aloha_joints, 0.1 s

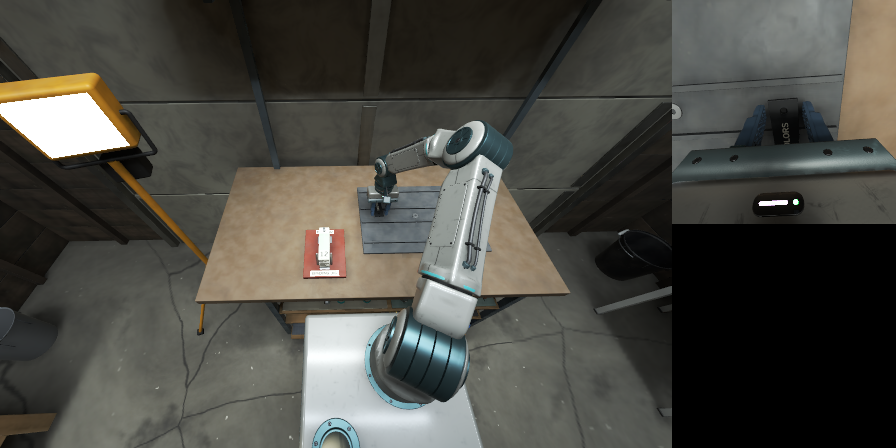R joints 27 63 34 88 -43 49 -156, 607 -44 33, -9 0 -100, -1 100 0, 45. Torso joints 553. Base. Camera -3 148 795, 59 -2 -81, -3 -100 0
[0.464, 1.093, 0.592, 1.544, -0.748, 0.847, -2.715, 0.41, 0.553, 0.000, 0.000, 0.000]

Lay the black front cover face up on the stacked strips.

[0.464, 1.092, 0.592, 1.544, -0.748, 0.847, -2.715, 0.27, 0.553, 0.000, 0.000, 0.000]
